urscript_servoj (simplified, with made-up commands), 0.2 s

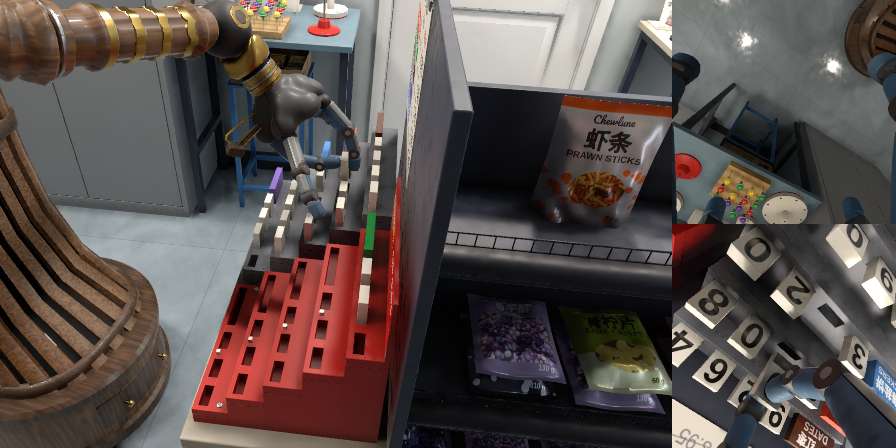R joints 26 83 -103 97 45 -64 -16, 828 10 178, 59 12 -79, -19 98 0, 195, tips 0 -142 158, -9 0 162, 0 140 160, -31 0 184. L joints -9 100 79 117 -104 -95 -20, 426 614 403, 0 0 -100, 0 -100 0, 195, tips 0 110 179, 110 0 179, 0 -110 179, -110 0 179. Torso joints 380. Camera 1040 -727 665, -21 75 -62, 96 29 4
right: servoj([0.4516, 1.4487, -1.7905, 1.6944, 0.7774, -1.1106, -0.2771])
right: rq_move(0)
right: set_thumb([0.000, -0.142, 0.158])
right: set_index([-0.009, 0.000, 0.162])
right: set_middle([0.000, 0.140, 0.160])
right: set_ring([-0.031, 0.000, 0.184])
left: servoj([-0.1561, 1.7520, 1.3863, 2.0437, -1.8138, -1.6505, -0.3432])
left: rq_move(0)
left: set_thumb([0.000, 0.110, 0.179])
left: set_index([0.110, 0.000, 0.179])
left: set_middle([0.000, -0.110, 0.179])
left: set_ring([-0.110, 0.000, 0.179])
set_torso([0.380])

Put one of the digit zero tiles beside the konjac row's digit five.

right: servoj([0.4783, 1.4992, -1.7643, 1.7341, 0.8340, -1.1298, -0.2932])
right: set_index([-0.012, 0.001, 0.159])
right: set_middle([0.000, 0.140, 0.161])
right: set_ring([-0.026, -0.001, 0.184])
left: servoj([-0.1564, 1.7499, 1.3890, 2.0455, -1.8106, -1.6486, -0.3439])
set_torso([0.382])
